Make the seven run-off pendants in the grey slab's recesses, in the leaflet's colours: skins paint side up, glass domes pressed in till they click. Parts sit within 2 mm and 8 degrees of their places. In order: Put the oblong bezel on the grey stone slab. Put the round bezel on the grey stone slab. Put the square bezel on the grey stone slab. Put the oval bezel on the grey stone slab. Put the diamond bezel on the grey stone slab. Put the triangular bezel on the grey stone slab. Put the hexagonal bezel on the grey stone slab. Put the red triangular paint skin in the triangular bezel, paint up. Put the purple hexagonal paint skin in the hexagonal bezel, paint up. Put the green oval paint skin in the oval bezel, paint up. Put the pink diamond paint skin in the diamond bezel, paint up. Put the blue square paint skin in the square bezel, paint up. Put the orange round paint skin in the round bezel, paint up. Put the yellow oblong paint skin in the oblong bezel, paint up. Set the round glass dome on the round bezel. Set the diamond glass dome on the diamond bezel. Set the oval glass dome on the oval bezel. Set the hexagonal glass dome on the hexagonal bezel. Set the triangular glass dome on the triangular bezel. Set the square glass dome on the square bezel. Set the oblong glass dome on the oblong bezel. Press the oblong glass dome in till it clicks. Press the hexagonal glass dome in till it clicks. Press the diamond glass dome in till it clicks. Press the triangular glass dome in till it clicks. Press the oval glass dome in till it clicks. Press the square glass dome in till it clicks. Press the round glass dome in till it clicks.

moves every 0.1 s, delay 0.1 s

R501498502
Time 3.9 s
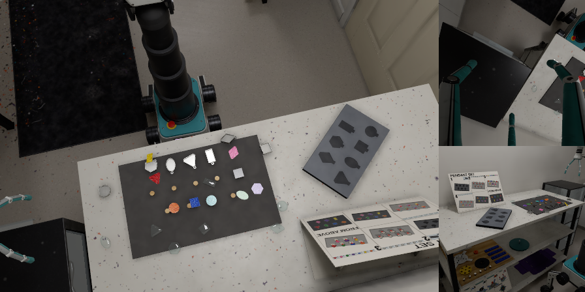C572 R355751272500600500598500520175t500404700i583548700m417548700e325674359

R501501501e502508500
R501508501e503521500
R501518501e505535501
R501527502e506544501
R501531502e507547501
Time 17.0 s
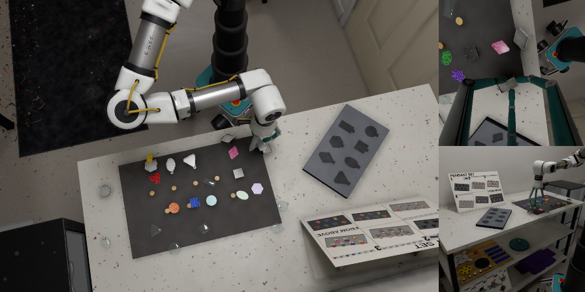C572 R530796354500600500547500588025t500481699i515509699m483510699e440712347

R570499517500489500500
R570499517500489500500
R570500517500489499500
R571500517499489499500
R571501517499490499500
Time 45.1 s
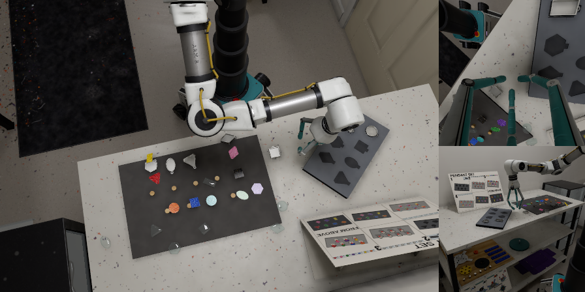C572 R565794350483598506545513412031t500478700i519511700m481511699e486724347

Rt500489500i510506500m490506500
Rt500492500
Rm496502500
hold
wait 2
R490498500500497498500
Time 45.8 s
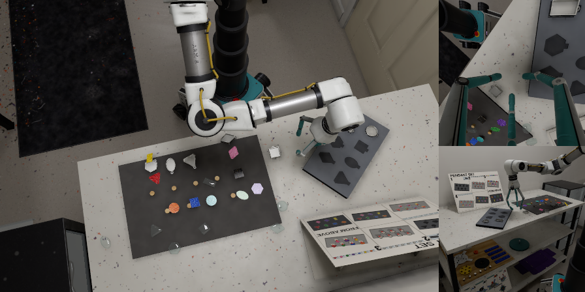C572 R565794350483598506545513412056t500466700i529517700m470517699e486724347

R478499499499493496500
R462502496499489492500
R452505495498486490500
R450507494498485490500
R455509495497485491500
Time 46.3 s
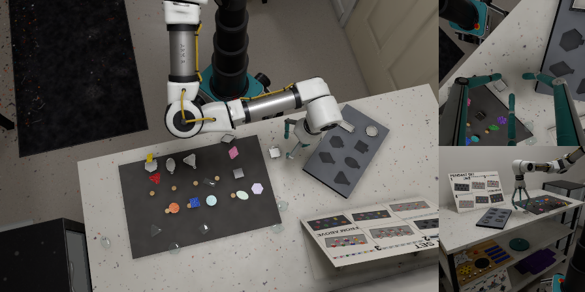C572 R554795348491600503556507418056t500466700i529517700m470517699e472722345

R466509496498488493500
R476509498499492495500
R487506499499496497500
hold
R498500501
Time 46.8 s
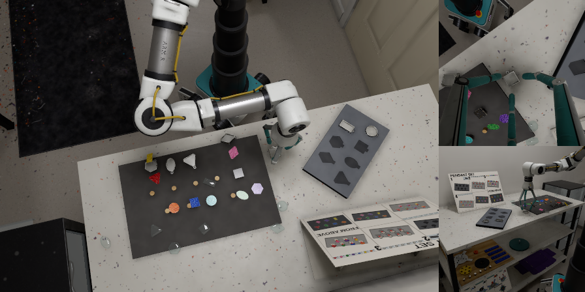C572 R543799346500600500567500426056t500466700i529517700m470517699e453717345

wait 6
R500499501
hold
hold
R500500501500492500500
R500500501500485500500
R500499501500480500500
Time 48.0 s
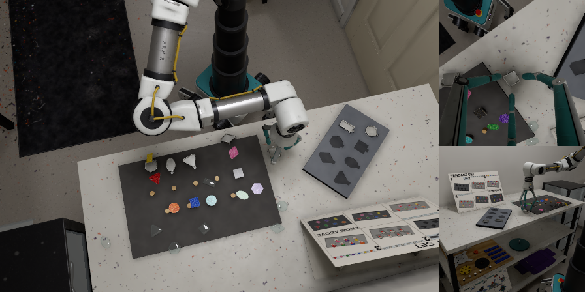C572 R543799346500600500569500427056t500466700i529517700m470517699e452717345

R500499501500478500500
R500499501500477500500
R500499501500476500500
R500499501500476500500
R500499501500478500500
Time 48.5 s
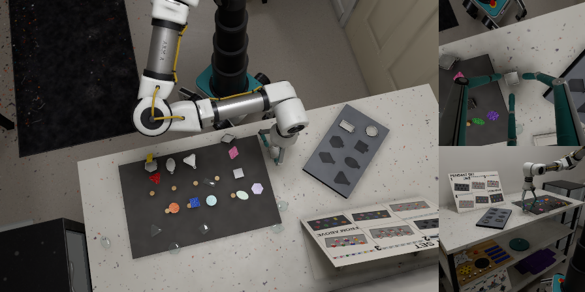C572 R543799345500600500587500451056t500466700i529517700m470517699e452715344

R500499501500484500500
hold
hold
hold
hold
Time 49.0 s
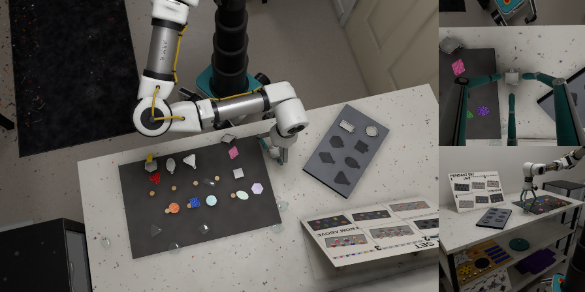C572 R543799345500600500596500471056t500466700i529517700m470517699e452714343

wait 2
R500505502500501500500
R500512503
R500516503
R500515503
R500511502
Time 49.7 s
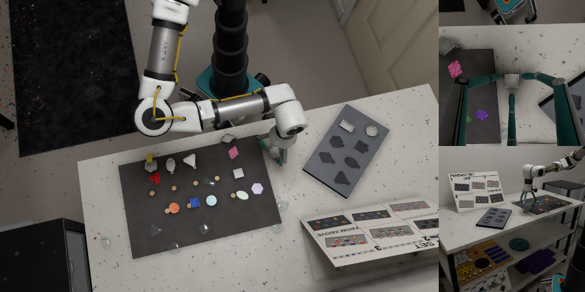C572 R543803346500600500595500470056t500466700i529517700m470517699e452715344

R500508501
hold
R500502501
hold
hold
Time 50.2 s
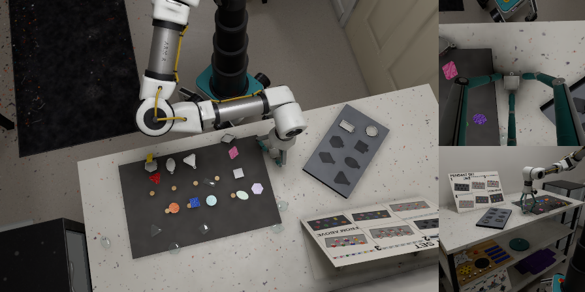C572 R543806346500600500595500470056t500466700i529517700m470517699e453717345

hold
Rt500503500i497498500m502499500
Rt500509500i493495500m507496500
Rt500512500i490494500m510494500
Rt500504499i495497499m505497499
Rt500507498i491494497m508495498
Rt500510496i486490495m512494496
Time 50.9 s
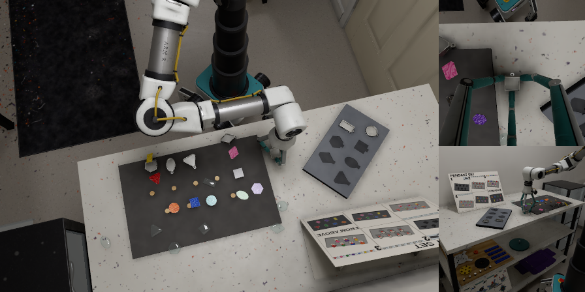C572 R543806346500600500595500470039t500474700i523514700m478512699e453717345

Ri487491496
Rt500506498i492493497m505497498
hold
Rt500507499i490492497m506496498
Rt500509499i489491497m508496498
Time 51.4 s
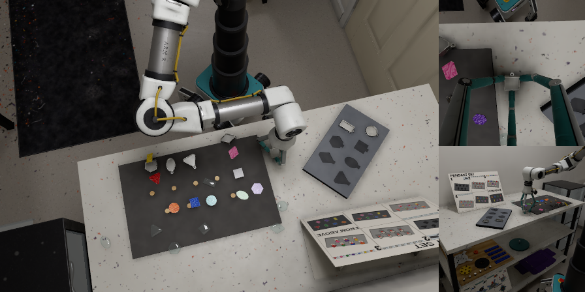C572 R543806346500600500595500470037t500475698i522514699m480511698e453717345

Rt500510498i488490496m510495497
hold
R500494502t500506499i492492498m505498499
R500487502t500506498
R506479502500506500500i492492497
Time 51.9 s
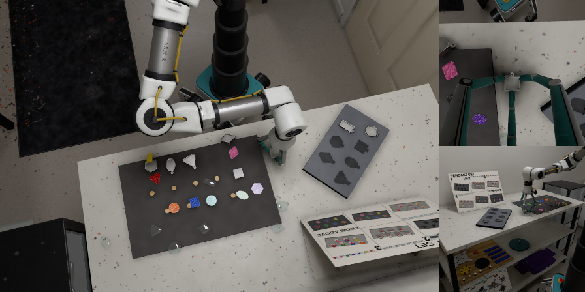C572 R543806346500600500595500470037t500475699i522513699m480511698e453717345

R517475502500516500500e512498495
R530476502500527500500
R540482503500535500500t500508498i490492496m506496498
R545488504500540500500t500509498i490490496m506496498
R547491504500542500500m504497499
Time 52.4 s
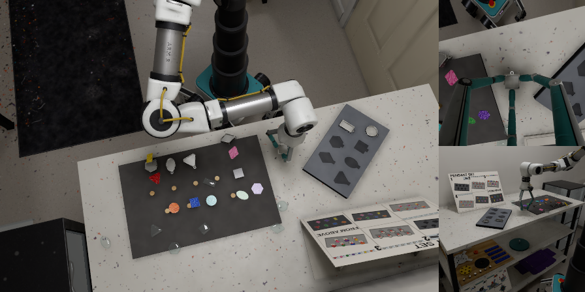C572 R550798346500600500585500448035t500475699i522513699m483510698e459718344

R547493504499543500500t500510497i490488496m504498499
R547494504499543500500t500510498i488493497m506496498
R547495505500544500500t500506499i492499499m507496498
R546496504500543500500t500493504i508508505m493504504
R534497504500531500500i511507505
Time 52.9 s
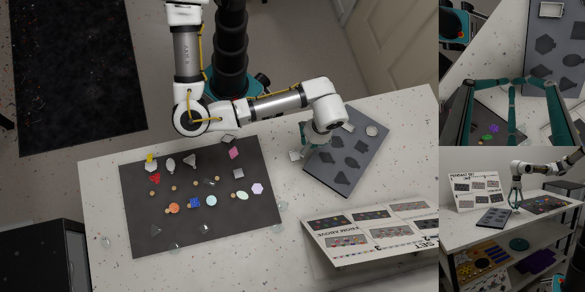C572 R569796347500600500540500409009t500487696i508504695m491505695e478727349

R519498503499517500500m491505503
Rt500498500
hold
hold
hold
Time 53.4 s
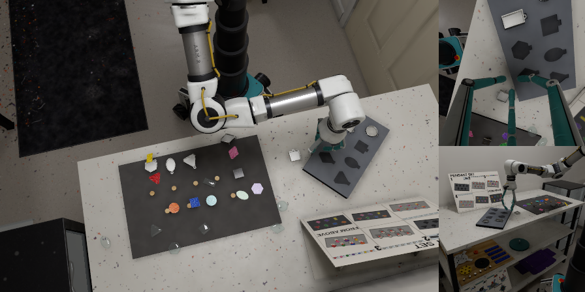C572 R578795348500600500514500401031t500478700i518511700m481511699e487730352

Rt500496500i504502500m497502500
Rt500491500i509505500m492505500
Rt500489500i510506500m490506500
hold
hold
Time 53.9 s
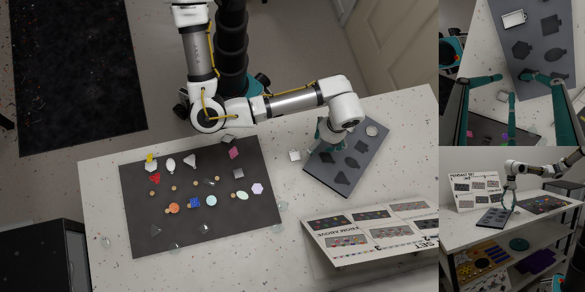C572 R578795348500600500514500401052t500468700i528516700m472516699e487730352

Rt500499500i501501500
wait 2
R493499499500488500500
R485499497500475500500
R479499495500464500500
R476500494500459500500
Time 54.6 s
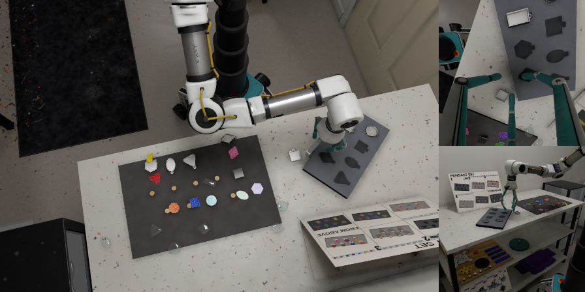C572 R576795347500600500525500403056t500466700i529517700m471517699e485729351

R475501494500456500500
R475503494500456500500
R475504495500456500500
R476506495500457500500
R479507496500462500500
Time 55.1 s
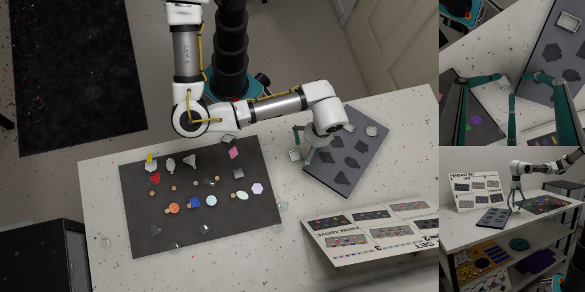C572 R566796344500600500575500434056t500466700i529517700m470517699e475723346

R483507496500470500500
R489504498500481500500
hold
R498500501
hold
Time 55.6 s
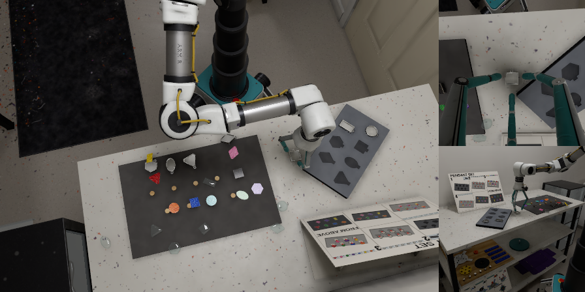C572 R560799343500600500595500468056t500466700i529517700m470517699e468720344

hold
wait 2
R500505502500499500500
R501512502
R500515502
R500515502
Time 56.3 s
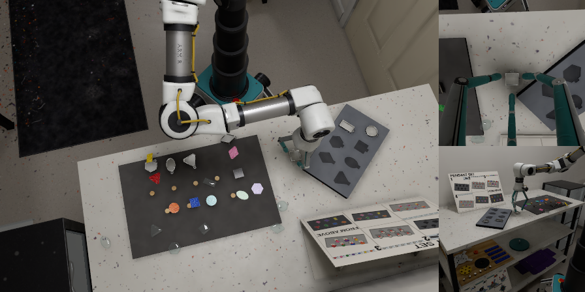C572 R560801343500600500595500469056t500466700i529517700m470517699e469720344

R499512501e501501500
R500509502
hold
hold
hold
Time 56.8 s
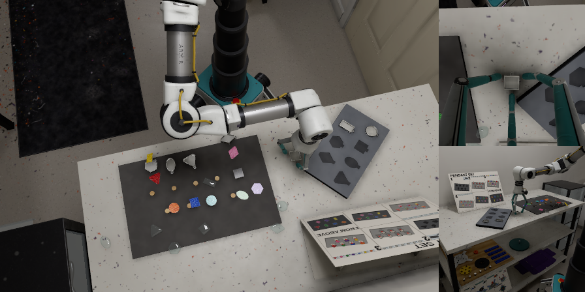C572 R560806343500600500595500469056t500466700i529517700m470517699e469721345

hold
Rt500506500i495497500m505497500
Rt500511500i490494500m510494500
Rt500502500i497498500m502499500
Rt500506499i492495498m508495498
Rt500510497i488492496m511494496
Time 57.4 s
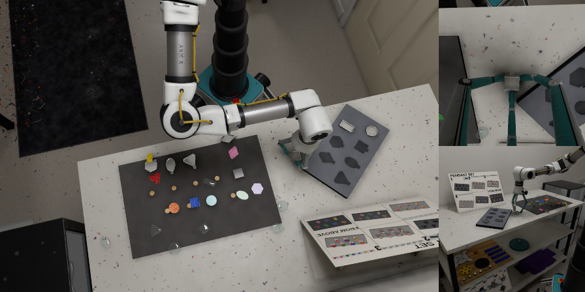C572 R560806343500600500595500469043t500472700i524514700m476514699e469721345

Rt500513497i485491495m514492496
hold
R500499501
Rt500507499i491492498m506496499
hold
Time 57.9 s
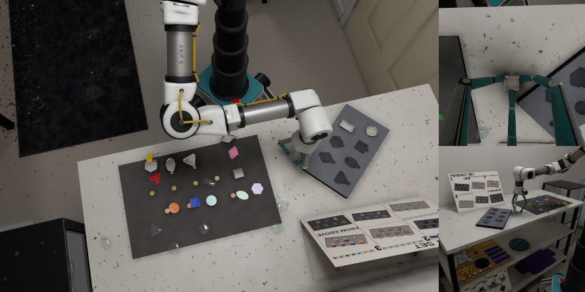C572 R560806343500600500595500469036t500475699i521514699m480512698e469721345

hold
R500490501i491492497
R502482502500503501500
R511475502500513501500
R522474504500525501500
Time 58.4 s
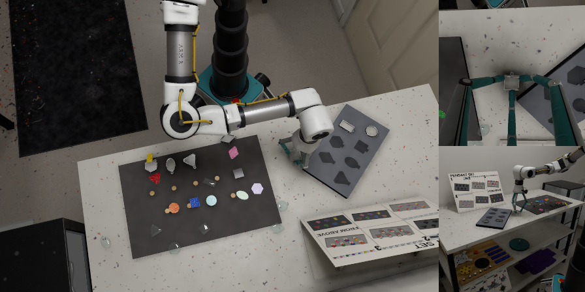C572 R560803343500600500595500468037t500474699i521513700m480512699e469721344

R531478505500535500500
R536485506500542501500
R538490506500545501500
R539492506500546501500t500509497i490491496m508496497
R540494507499546500500t500510497i489490496m510495497
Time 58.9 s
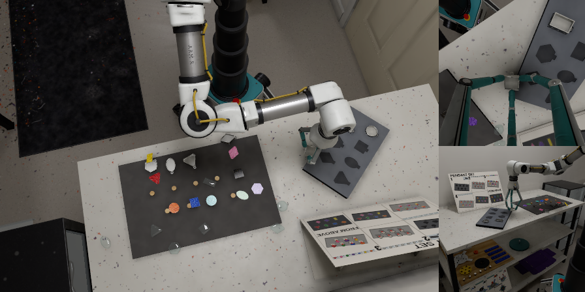C572 R573796344499600501566501425037t500474699i521513700m480512699e481724347

R540494507499546500500t500511497i487489495m511494497e540510516
R539496507499546501500m510494497
R539496506499546501500
R539498506499547501500
R539498506499547500500
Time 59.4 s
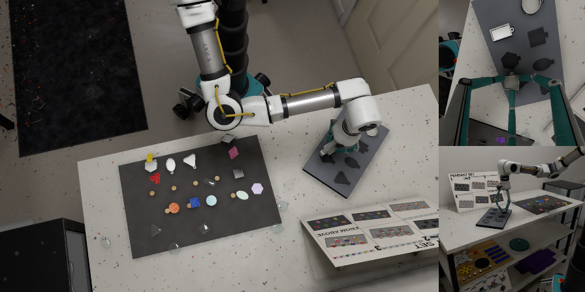C572 R589795347498600501507501400036t500475699i521513699m481512699e498729354

R539499507499546500500
R539499506499546501500
R539500507499546501500i489488496e543497523
R539501506498546501500
R538504506498545501500
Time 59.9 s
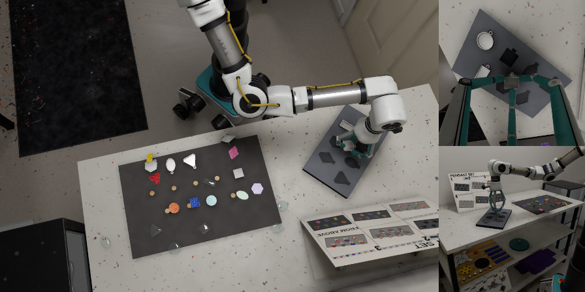C572 R606795349498600502444500417034t500475699i521513699m484510698e516731364

R535507506498542501500
R527510505498532500500
R517512504499521500500
R508508502
R503504502
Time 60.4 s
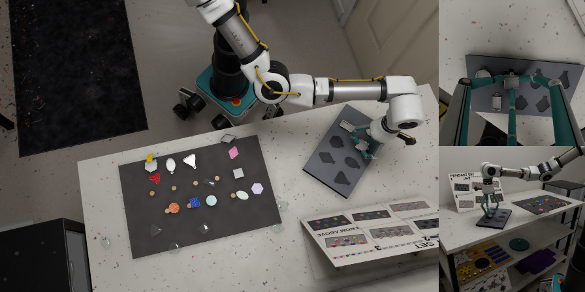C572 R617799350497600502412498452034t500475699i521513699m484510698e530728374

Ri489488495m506496498
R500500502499501499500
hold
hold
hold
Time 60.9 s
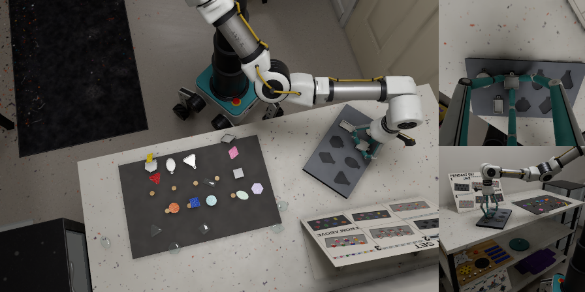C572 R618800350498600501411499454034t500475699i521513699m484510698e531728375

R500500501501501502500m505497498
R501501500502503502500
R502502501502503502500
R501502501
R500503502
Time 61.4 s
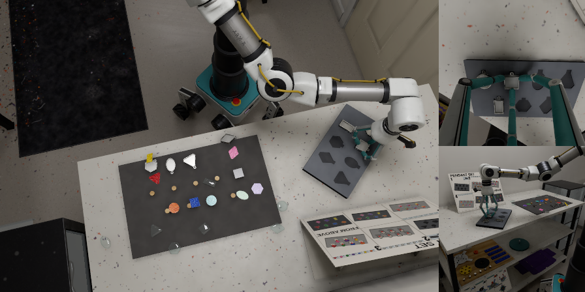C572 R618801350496600503410498457034t500475699i521513699m484510698e533727375

R499503501
hold
hold
Ri489487496m504497499
hold
hold
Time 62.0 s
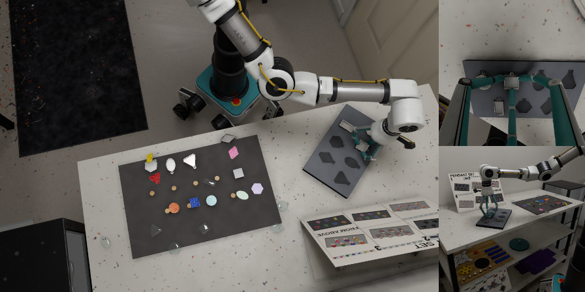C572 R618802350496600504410498457034t500474699i522512699m484510697e533727376

hold
hold
Ri489488496m503497500
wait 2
Rt500505499i494494499m501499500
Rt500499500i500499500m500500499
R499500502i501500500m499501500
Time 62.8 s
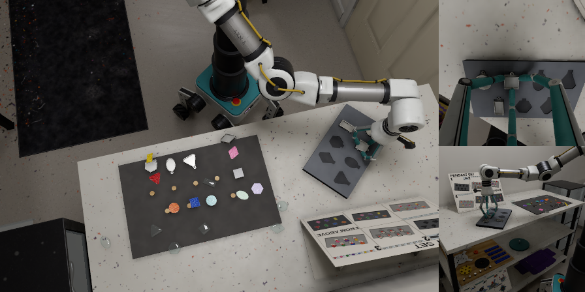C572 R618802350496600504410498457034t500474699i522513699m484510698e533727376

Rt500499500i501501500m498501500
Rt500499500i502501500m497502501
Rt500498500m496502501
Rt500497500i503501500m496502501
Rm495503501
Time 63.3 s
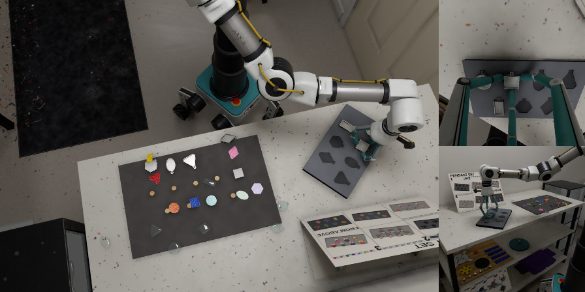C572 R618802350496600504410498457041t500471699i525514700m481512698e533727376

Ri502501500m494503501
Rm495502501
Rm496501501
hold
Rm499501500
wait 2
R499499501i499500500
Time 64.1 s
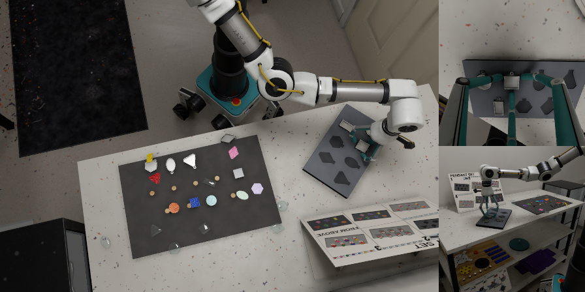C572 R618802350496600504410498457050t500469699i527515700m473516699e533727376

R498499502500501500500t500504499i494497498m506496499
Rt500502500i498499500m501499500
Ri498499500m501499500
Rt500505499i494497499m505497499
Rt500505499
Rt500505499i494496499m506497499
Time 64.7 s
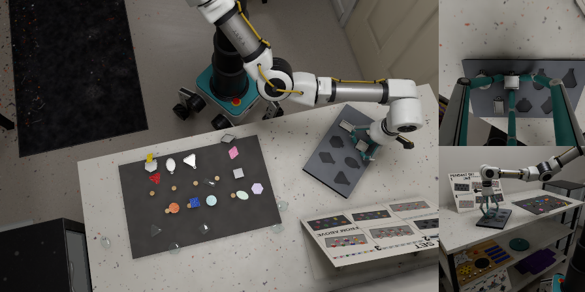C572 R617802350496600504409498458039t500473699i522513699m479512698e532728376

Rt500505500m503498500
Rt500504500
Rt500503500i497496499m499500500
Rt500501500i499498500m499500500
Rt500500499i499500500m500500499
Rt500499500i501500500m500501500
Rt500498500i501501500m499501500
Rt500498500i502501500m497502501
Rt500497500i503501500m497502500
Ri503501500m495503500
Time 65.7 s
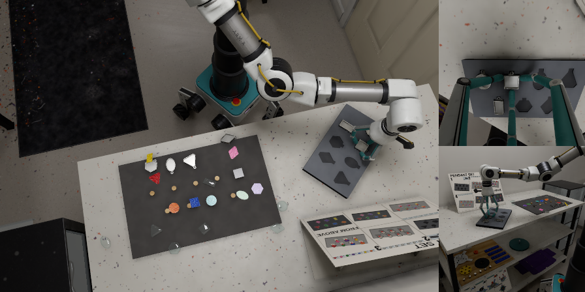C572 R617802350496600504409498458041t500471699i523515699m480512698e532728376

Ri503501500m495503501
Rm495502501
hold
Rt500499500i501500500
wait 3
R497489501500498500500
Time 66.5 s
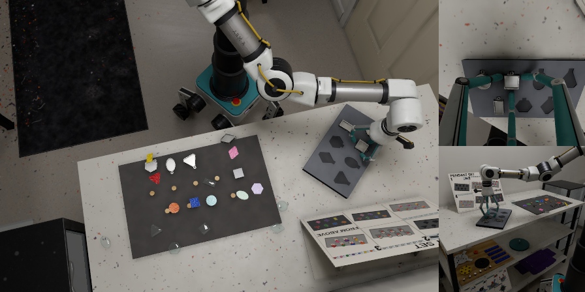C572 R617802350496600504409498458050t500469699i527516699m473515699e532728376

R492481501500495500500
R477479499500486500500e476506482
R459483498500476501500e460512476
R442489496500467501500e444516470
R432493496501460501500e434515469
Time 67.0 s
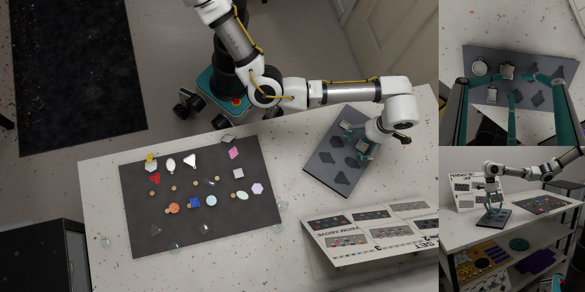C572 R609796350495600502418498443050t500469699i527516699m473515699e526730371

R427494496501457501500
R425495496501456501500
R424495495501456501500
R424496495501455502500
R424496496501455502500
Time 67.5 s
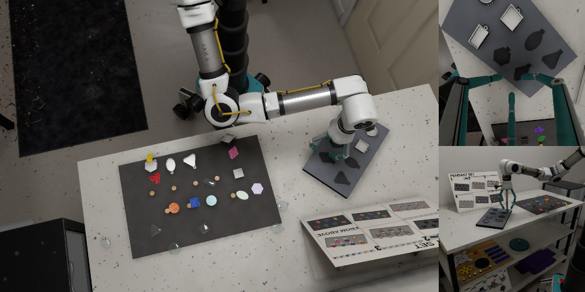C572 R580794347495600499465498406050t500469699i527516699m473515699e496735359

R425497496501455502500e423479476
R425498496502456501500
R425498495502456501500
R425498495502456501500
R425498496502455501500
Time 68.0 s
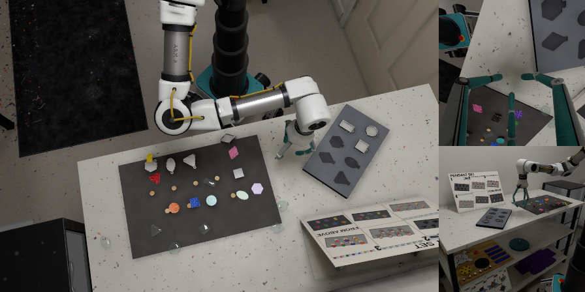C572 R549794344495600497527498404050t500469699i527516699m473515699e465727349

R424498496502455501500
R424498496502455501500
R424498495502456501500
R425499495502456501500
R425499495502455501500
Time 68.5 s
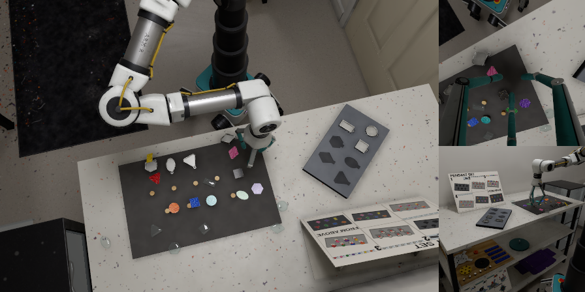C572 R518794341496600496579500438050t500469699i527516699m473515699e434706346

R425500495502455500500
R425500495502455500500
R425500495502455500500
R425500495502455500500
R425500494502456500500
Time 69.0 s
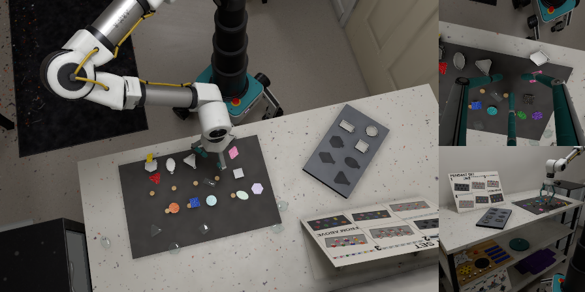C572 R487795338498600497600502497050t500469699i527516699m473515699e415672349

R428501494502458500500e496436512
R432501495502460500500
R442502496502465500500
R451502497502471500500
R464504499501478500500
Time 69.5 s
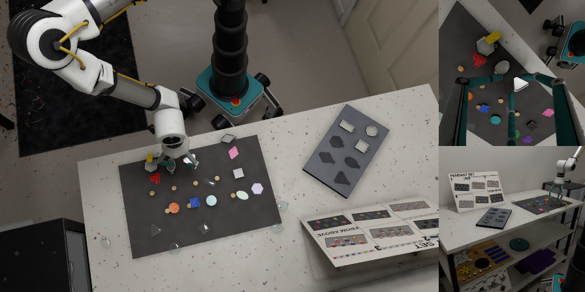C572 R460796335500600499586501551050t500469699i527516699m473515699e414647353

R475504499501485500500
R485503500500491500500
hold
hold
R500499502500500500500
